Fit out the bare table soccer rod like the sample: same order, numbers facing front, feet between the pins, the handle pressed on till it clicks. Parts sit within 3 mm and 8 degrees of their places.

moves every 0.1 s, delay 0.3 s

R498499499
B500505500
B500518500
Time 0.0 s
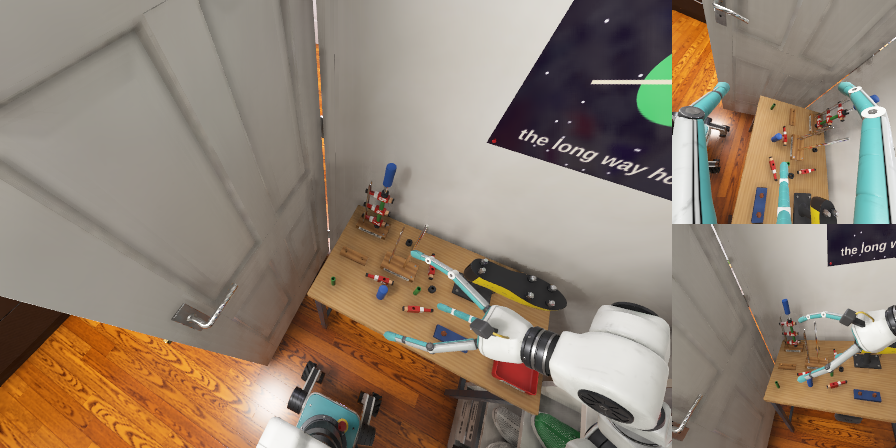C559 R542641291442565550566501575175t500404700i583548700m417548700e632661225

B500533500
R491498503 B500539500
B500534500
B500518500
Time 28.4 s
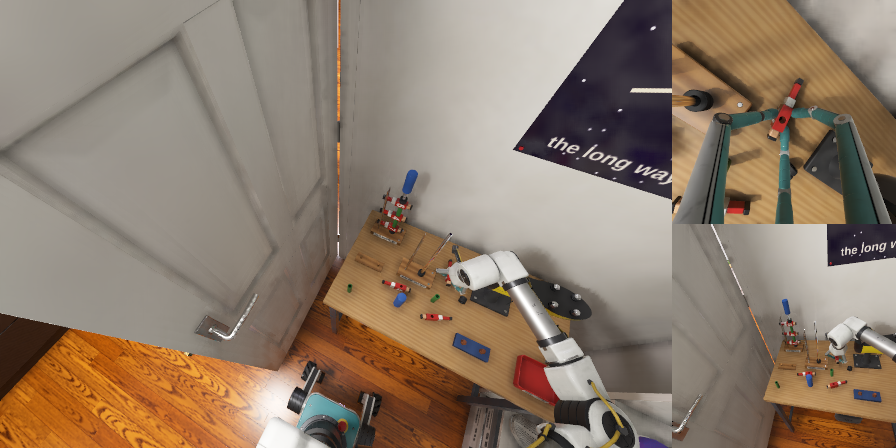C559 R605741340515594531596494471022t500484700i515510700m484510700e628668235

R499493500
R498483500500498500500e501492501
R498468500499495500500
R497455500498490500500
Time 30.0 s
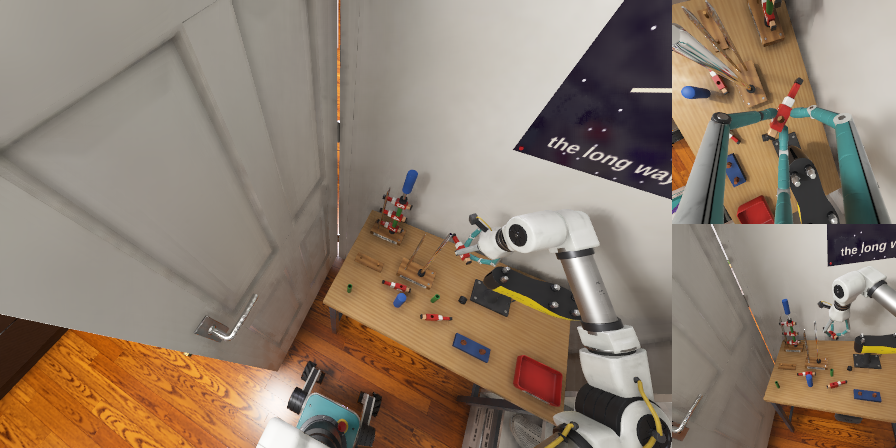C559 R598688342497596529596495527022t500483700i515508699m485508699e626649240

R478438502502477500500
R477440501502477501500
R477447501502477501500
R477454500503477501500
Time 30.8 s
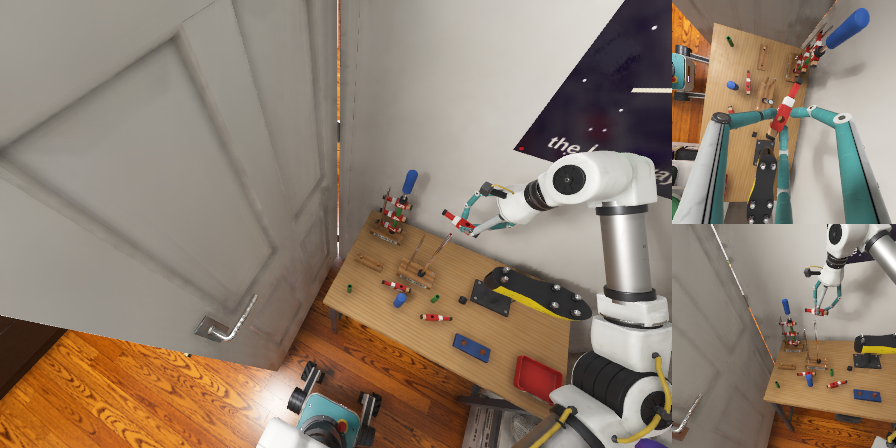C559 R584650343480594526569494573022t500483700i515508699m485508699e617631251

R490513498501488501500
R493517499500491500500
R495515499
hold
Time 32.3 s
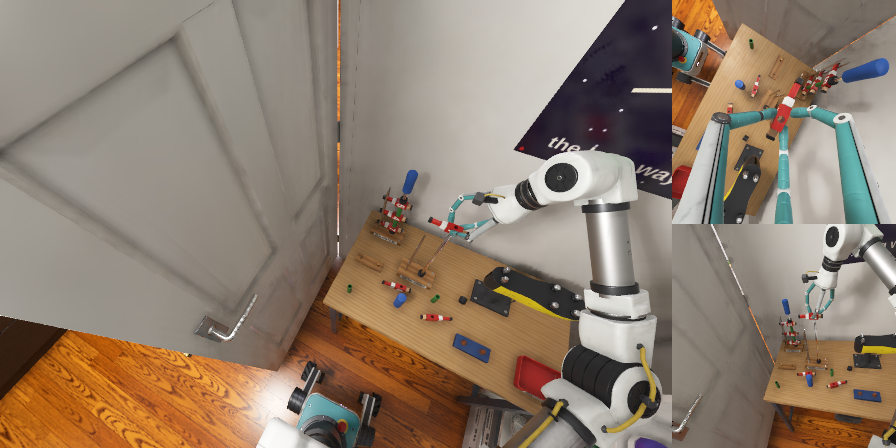C559 R578654342473594521547494588022t500483700i515508699m485508699e616634254

R498505500
R499505499
R499505499
R499505499
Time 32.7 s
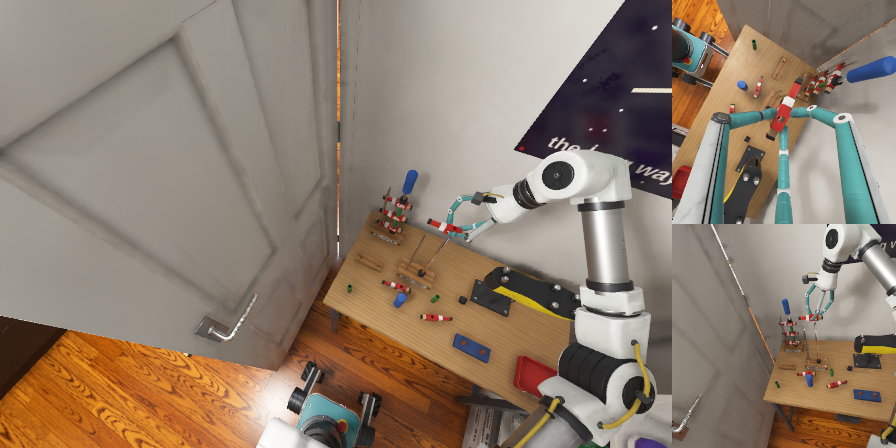C559 R577656342471594518546497589022t500483700i515508699m485508699e615635256

R498504499
R498503499
hold
hold
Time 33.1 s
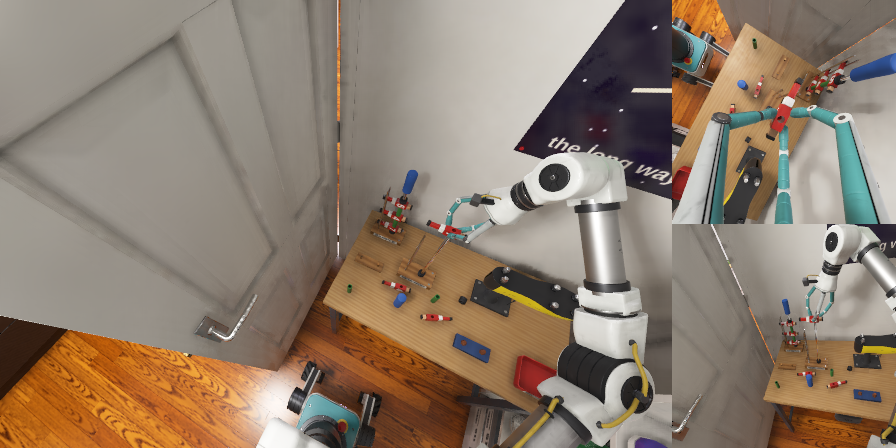C559 R578658342472594517546498589022t500483700i515508699m485508699e615636255

hold
R498508500
R499518500
R499528499501500501500
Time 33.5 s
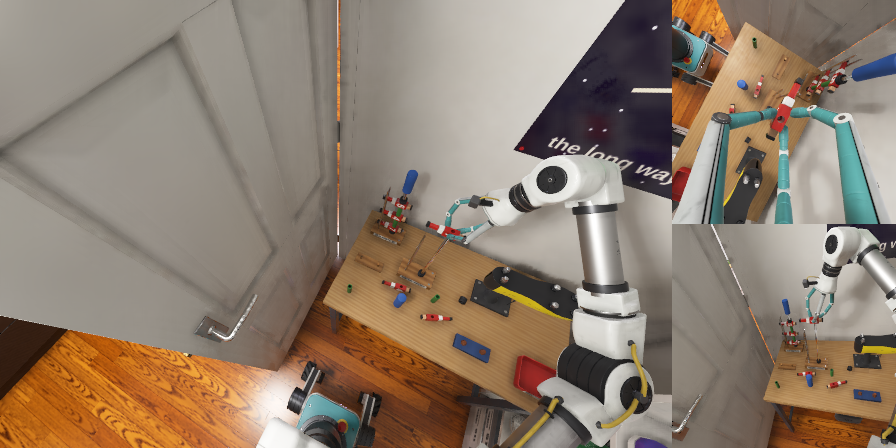C559 R577660342472594517546498589022t500483700i515508699m485508699e616637255

R499533499502500502500
R499534498503500503500
R499533498503500504500
R500535498504500505500
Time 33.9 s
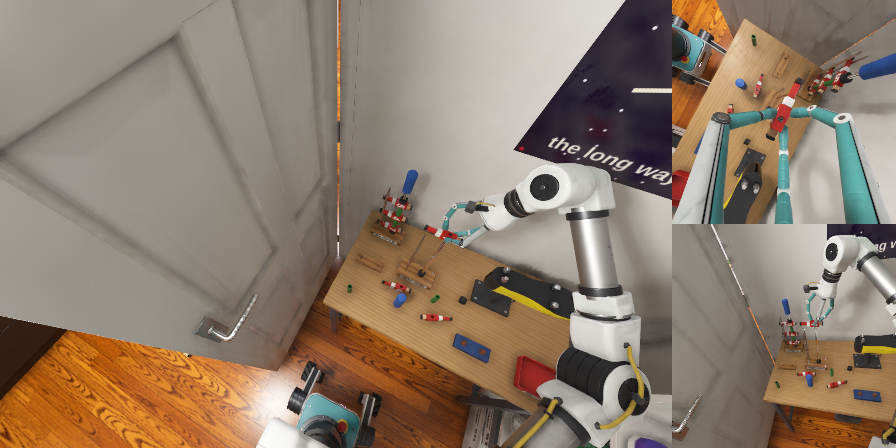C559 R578666342471594518546498589022t500483700i515508699m485508699e617640254

R500541498504500505500
R500550499503500505500
R499559499502500504500e510533481
R499565499
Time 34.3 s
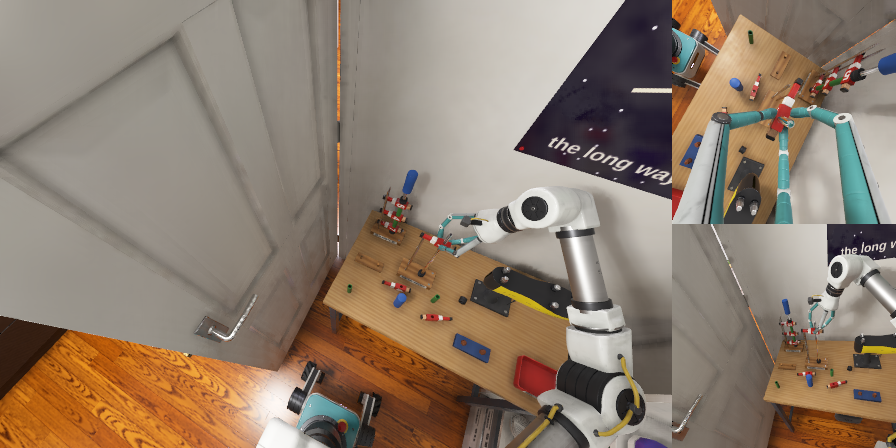C559 R578678342467592521547496588022t500483700i515508699m485508699e621648250

R499567499
R498565499
R498562499501500500500
R498556499
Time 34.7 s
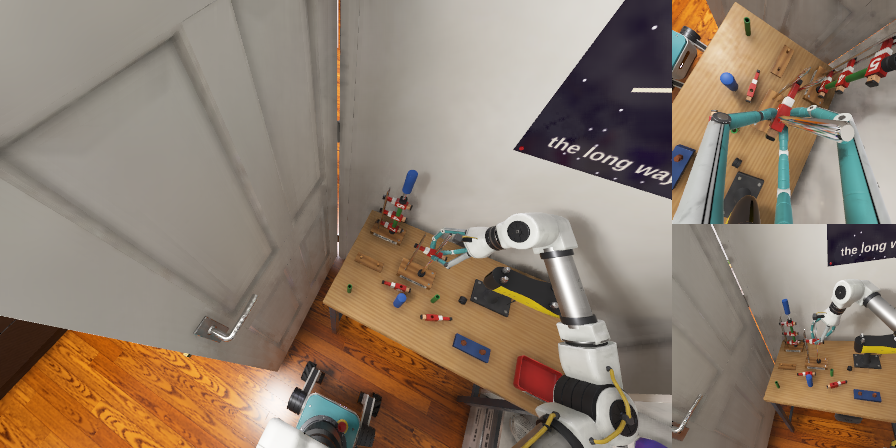C559 R577697342463590523547496588022t500483700i515508699m485508699e624659244

R499549499
R499540500
R499531500
R498522500
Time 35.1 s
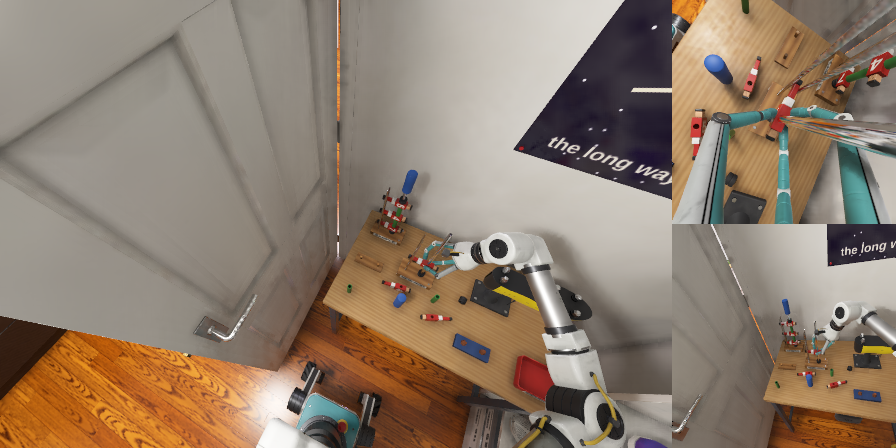C559 R577718342463590524547496588022t500483700i515508699m485508699e625668240

R498515499t500503500i501501501m500501501
R499508500t500505500m499502501
R499503500t500506499i501501501m499503501
Rt500507498
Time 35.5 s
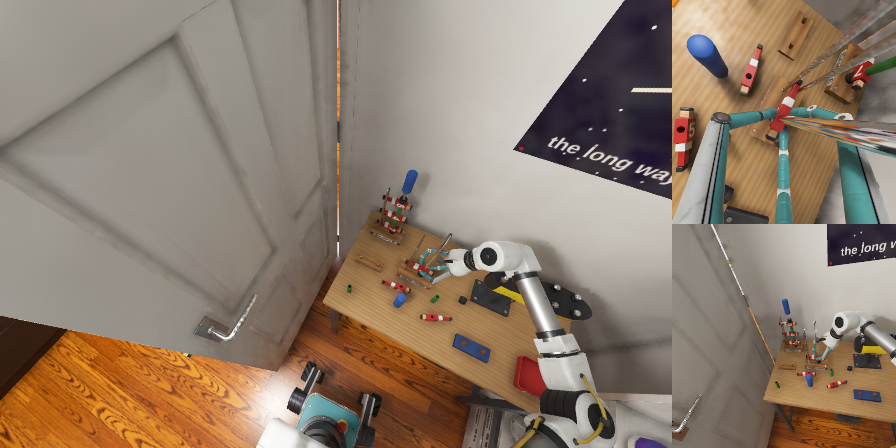C559 R577728342463590524547496588022t500483700i515508699m485508699e625674239

Rt500508497i500498500m500499500
R499499500t500509497i500496499
hold
Rt500501500i500499500m500499500
